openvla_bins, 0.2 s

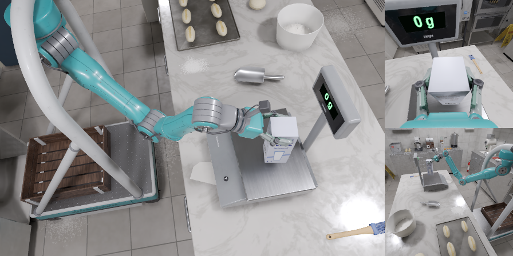R 258 7 779, 95 19 26, -5 88 -46, 62. Camera 1930, -10 -47 -88

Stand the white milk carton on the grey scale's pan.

125 119 148 128 128 128 151
